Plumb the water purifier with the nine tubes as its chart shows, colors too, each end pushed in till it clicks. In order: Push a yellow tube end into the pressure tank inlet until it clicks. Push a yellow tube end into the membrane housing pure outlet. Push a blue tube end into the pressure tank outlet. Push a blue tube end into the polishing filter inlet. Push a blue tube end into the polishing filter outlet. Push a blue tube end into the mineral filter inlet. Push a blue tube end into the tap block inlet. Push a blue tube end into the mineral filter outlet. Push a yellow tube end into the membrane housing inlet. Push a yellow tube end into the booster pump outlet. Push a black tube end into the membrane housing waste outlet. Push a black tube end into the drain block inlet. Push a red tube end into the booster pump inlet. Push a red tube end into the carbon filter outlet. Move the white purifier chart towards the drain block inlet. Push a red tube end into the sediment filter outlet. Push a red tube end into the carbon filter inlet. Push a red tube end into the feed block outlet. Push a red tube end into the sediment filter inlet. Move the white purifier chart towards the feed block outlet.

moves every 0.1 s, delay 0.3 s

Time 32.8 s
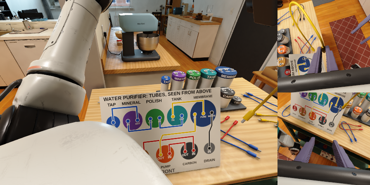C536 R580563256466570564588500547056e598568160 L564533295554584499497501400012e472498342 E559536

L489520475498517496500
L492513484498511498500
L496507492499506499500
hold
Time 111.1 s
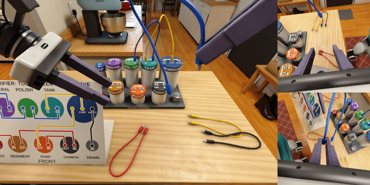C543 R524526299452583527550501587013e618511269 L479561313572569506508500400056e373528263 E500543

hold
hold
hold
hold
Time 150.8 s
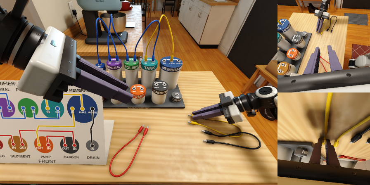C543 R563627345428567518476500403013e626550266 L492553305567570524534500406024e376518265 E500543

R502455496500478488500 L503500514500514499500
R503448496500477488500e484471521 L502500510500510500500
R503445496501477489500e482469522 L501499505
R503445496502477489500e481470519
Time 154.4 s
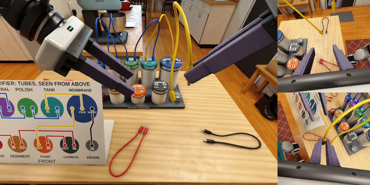C543 R523539303450581529550499587013e623515265 L494553313572570506509500400056e381522273 E500543

hold
hold
hold
hold
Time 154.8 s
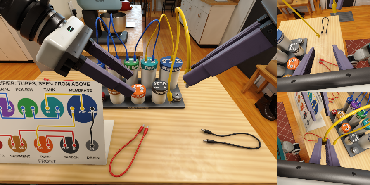C543 R523540302449581529549500587013e623516264 L494553313571570506509500400056e381522273 E500543

hold
hold
hold
hold
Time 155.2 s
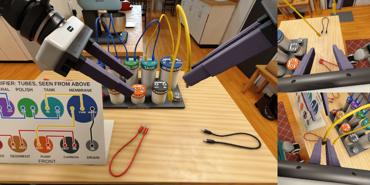C543 R523540302449581529549500587013e623516264 L494553313572570506509500400056e381522273 E500543

hold
hold
hold
hold
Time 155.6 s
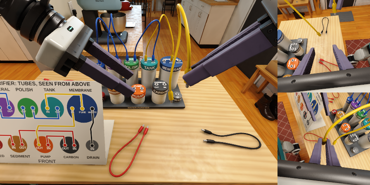C543 R523540302449581529549500587013e623516264 L494553313572570506509500400056e381522273 E500543

L506505501498499498486e502499502
L514510503496497496500
L522515505493495494500
L528520506491493492500
L531522507490491491500
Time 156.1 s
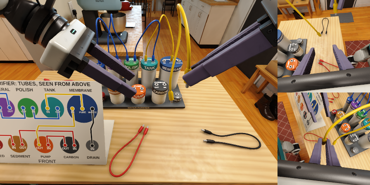C543 R523540303449581529549500587013e623516264 L496555314573568506510498401056e381522274 E500543

L531521506491491491500
L529518506493493492500e513507513
L526514506495495494500
L523509507498497497500
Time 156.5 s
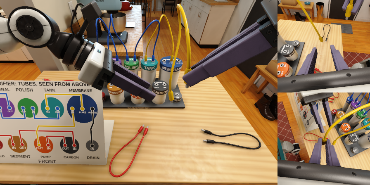C543 R523540303449581529549500587013e623516264 L508564316580560506520482404042e386527279 E500543

L520507505
L515505504
L510503503
L505501501
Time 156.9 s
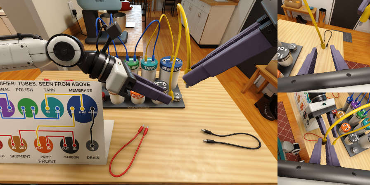C543 R523540302449581529549500587013e623516264 L519569319583555507524475406042e392529286 E500543

hold
L500500500
L500500500500500500460
L500500500500500500460
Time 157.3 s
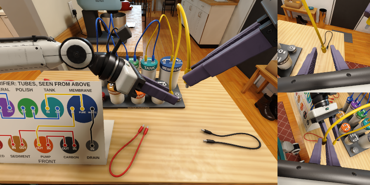C543 R523540302449581529549500587013e623516264 L523570320583555507524475406042e396529289 E500543

L500500500500500500460
L500500500500500500460
hold
hold
hold
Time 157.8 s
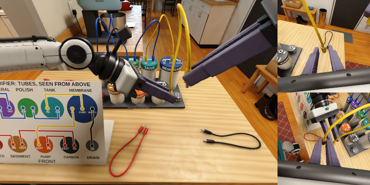C543 R523540302449581529549500587013e623516264 L523570320583555507524475406019e396529289 E500543

hold
R501503510500502500500 L499501508501495501500
R502507522501505501500 L497502517501490502500
R503512536501508502500 L496504529501484502500e507468497
R503516547502511502500 L494506538502479503500e516457497
R504517550503512502500 L491506540502478504500e518464498
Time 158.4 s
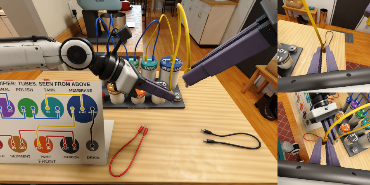C543 R523541306449581530551500586013e623517265 L523571323582555512530476407012e397526288 E500543

R504516549503511502500 L491505537502479504500e515483502
R504515550503512502500 L489507537502478504500
R504517553503513502500 L485511539501476504500
R505518556503513502500e488503516 L481514539501475504500
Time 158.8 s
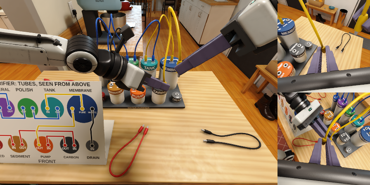C543 R524547323452579538562500578013e621519269 L520573336574558533553480418012e402514288 E500543

R506518557503513501500e486501517 L479515538501475504500
R506518556504514501500 L479515536501475504500
R505519556504514502500 L478516535500475504500
R505518557504513502500 L478517531499475504500e529503510
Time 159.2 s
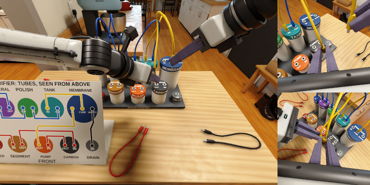C543 R526555346458577548575500566013e617521276 L513578353554562557579485441012e408516292 E500543

R506518557504513501500 L478516524499475505500e532502509
R506518555504514501500 L480515509498475505500e531504508
R505517553504514501500 L481515492497475504500e530502506
R504517546504513501500 L483514489498475504500
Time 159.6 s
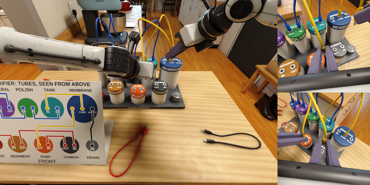C543 R528564374468573560588499548013e605524287 L502585369521565573597491479012e421520298 E500543

R502517536504513501500 L485515496497476504500
R501514525503511501500 L490514502497480503500
R499509515502508500500 L493511505498486502500
R499504507502504500500e492500504 L496506504499492501500
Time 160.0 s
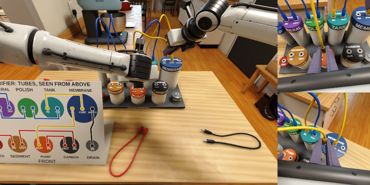C543 R530571393479571568595498531013e596527294 L495591368493567574599496513012e431521300 E500543

Re498498501
R500499500 L500500500
L500500500500500500500
R500500500500501500500
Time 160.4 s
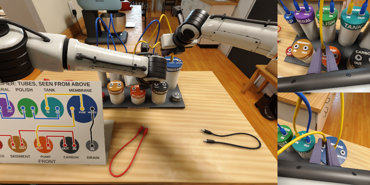C543 R530576401488568572598498519013e589530297 L492596370474569567594501535012e441526301 E500543

hold
hold
hold
hold
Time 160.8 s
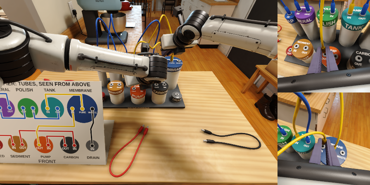C543 R530576401487568572598498519013e590529297 L492596370474569567593501536012e442526301 E500543

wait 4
L500502500
L500505500
L500507500
R500501500 L501509500
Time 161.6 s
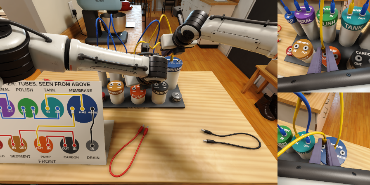C543 R530576401488568572598498519013e589529297 L492596370474569567593501536012e442526301 E500543

R501503500499500500500 L501510500
R501506500 L500512500
R501508500 L500514500
R500509500 L500518500e504508501
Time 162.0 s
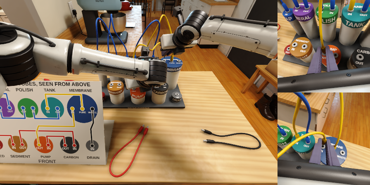C543 R530576401488568572598498519013e589529297 L492600370474569567593501536012e442528301 E500543

R500511501 L500520500e503506500
R500514502 L500522500
R500516502 L500521500
R500522501e501506500 L500520500
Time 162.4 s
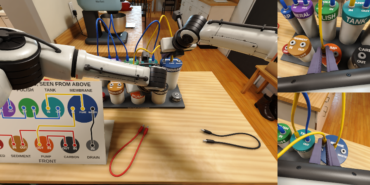C543 R530579401488568572598498519013e589531298 L492603370473568569593500536012e443530302 E500543

R500523500e499504501 L500511500
R500526500 L500503500
R500525500 L500501500
R501520499
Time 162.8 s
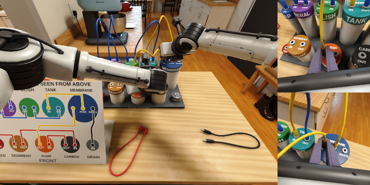C543 R530583402487566574598498519013e590534299 L492604371473567570593500536012e444531303 E500543

R501512500
R500503500
R500501499
R500501499
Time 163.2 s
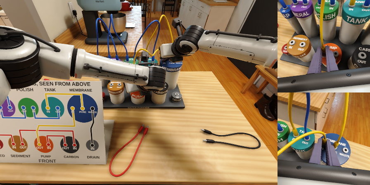C543 R530583402487566574598498519013e590533298 L492603371474569568593500536012e443530302 E500543

hold
hold
R500501499499500500512 L500501500500500500512
hold
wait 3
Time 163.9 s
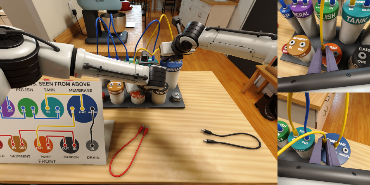C543 R530583401487568572598498519013e590533298 L492603370474569568593500536012e443529302 E500543

L500499500
R500499499 L501498498
R500498495 L502498495
R502495490 L504496490
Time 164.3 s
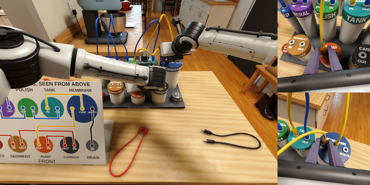C543 R530584401488568572598498519025e590533298 L492603370474569568593500536024e443529302 E500543

R503492484 L506492484
R507492477498503500500 L506485479500503500500
R511495471494507499500e510487493 L504476474500509500500
R516501466488512499500e505485495 L501467470500516500500
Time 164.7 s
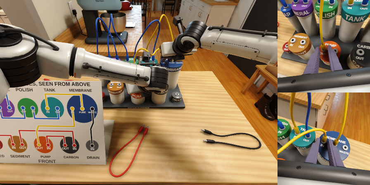C543 R531582398488568572598498519025e592532297 L493602366474569568593500536024e443529301 E500543

R521510461482518499500e500490498 L497461467499524500500
R524517458478521500500e497493500 L496458466499529500500
R524519456477523502500e497494500 L495457465499530500500
R524518455477524504509 L496457463499530500500
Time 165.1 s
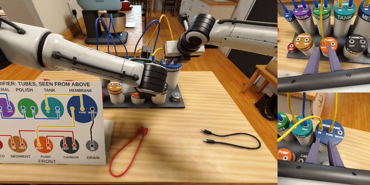C543 R537581385498577564600499505025e596527294 L495590354487569571598500517024e435520300 E500543

R524518455478524506500 L496457462500530500500e440485465
R523518456478523508500 L495460460500530500500e443491461
R521517456479523510500 L494465456499531500500
R519516455480523511500 L492473451499531500500
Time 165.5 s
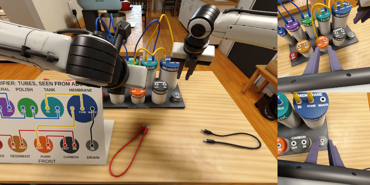C543 R548589365511593534596499471025e596525293 L493570338520569569596500472024e409509289 E500543

R519516456481523513500 L491483446500531500500
R518515457482523515500 L490489443500530500500
R517515458484523516500 L489491442499530500500
R517514460486523517500 L490493449499526500500
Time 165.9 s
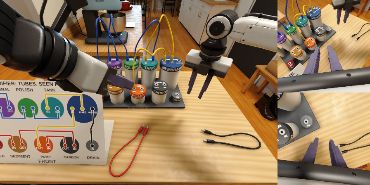C543 R557596346502600502580499440034e604529290 L490557318549569553573500432024e385509271 E500543

R516513461487523519500e535513459 L493495463499519500500e485513478
R515512463489523520500 L496497478499512500500
R515512465490523520500
R512515471492522521500 L500500499
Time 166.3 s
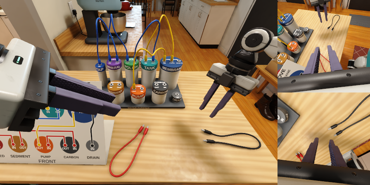C543 R566603326469593482551500414034e623538272 L485553293567569528538500408024e370521253 E500543

R506520482495521521500
R502520491497518518500
R500516498498514513500
R500511501499508508500
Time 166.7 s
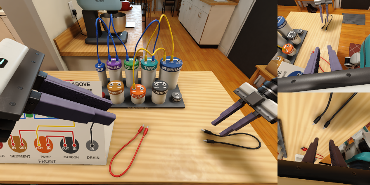C543 R570608314440579486522500403034e632542255 L485553291568569525534500406024e369522252 E500543

R500505501500503503500
hold
hold
R500507501500503500500
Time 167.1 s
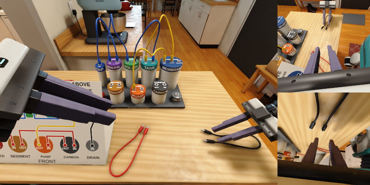C543 R570615313426567496505499400034e635545246 L485553291568569524534500406024e369521252 E500543

R500516502500506500500
R500522501501505500500
R500524501501504499500
R500521501
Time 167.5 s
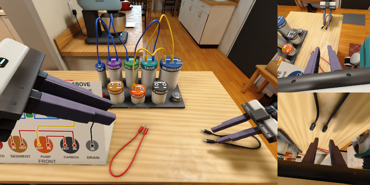C543 R570617313426567499501499400034e635545245 L485553291568569524534500406024e369521252 E500543

R500514501500501500500
R500507500
hold
hold
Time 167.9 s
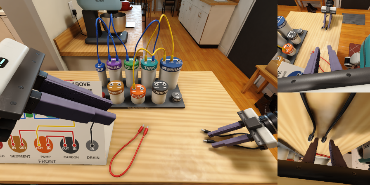C543 R570626314426567503496500400034e635547246 L485553291568569524534500406024e369521252 E500543

R500501500500500500467
hold
hold
hold
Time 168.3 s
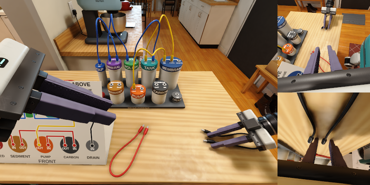C543 R570627314426567503496500400033e634548246 L485553291568569524534500406024e369521252 E500543

R500501501
hold
hold
hold
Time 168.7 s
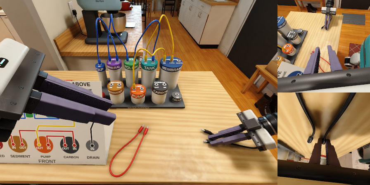C543 R570627314426567503496500400013e634548246 L485553291568569524534500406024e369521252 E500543

R500495500500496497500 L497501505500504500532
R501488499500492495500 L495501511500508500500
R501476498500486493500 L492500518500513500500
R501465497501481490500 L491500522500516500500
R503456497502478489500e496486517 L492501519500514500500
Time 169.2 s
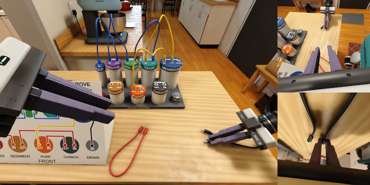C543 R570625313428569500500500400013e634548247 L484553292569569522530500405024e369522252 E500543

R504449497502478489500 L494501513501509501500
R503446497503478489500 L497500507501504501500
R503446497504477489500
R502449498505477489500
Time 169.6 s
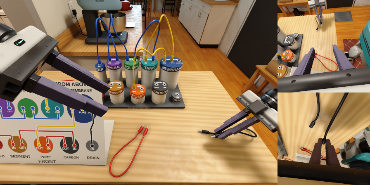C543 R572609312441579483528501404013e633544251 L480553300572569507510499401056e370525257 E500543

R499454499506478490500
R493465499506478491500
R489476500507478492500e487483520
R486482500508478492500
